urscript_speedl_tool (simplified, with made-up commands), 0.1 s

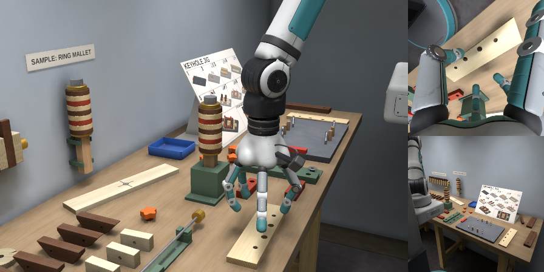R 111 395 753, 0 100 0, -91 0 41, 80, tips 0 -48 147, 113 -36 129, 28 38 147, -28 39 146, -113 -36 129. Base. Camera 1309, 0 32 95, 100 1 0

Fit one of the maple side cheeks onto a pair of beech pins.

speedl(in_tool([0.003, 0.002, 0.005, 0.00, -0.07, -0.09]), a=5)
rq_move(127)
set_thumb([0.000, 0.000, 0.000])
set_index([0.000, 0.000, 0.000])
set_middle([0.000, 0.000, 0.000])
set_ring([0.000, 0.000, 0.000])
set_little([0.000, 0.000, 0.000])
set_base([0.000, 0.000, 0.00])
